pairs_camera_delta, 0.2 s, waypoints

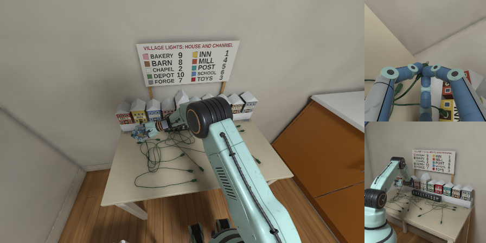R -279 76 715, -94 31 17, -23 -91 35, 3, tips 0 -13 146, 2 1 141, -11 8 146. Base. Camera 1503, 0 -70 -71

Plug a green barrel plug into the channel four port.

position x=+40 y=-15 z=-10 rotation rx=-4.0 ry=+5.9 rz=+11.0 grip=-3 thumb thumb_x=+0 thumb_y=+8 thumb_z=-4 index index_x=-1 index_y=+0 index_z=+0 middle middle_x=+7 middle_y=-10 middle_z=-5 | base forward=+0 left=+0 turn_left=+0.0
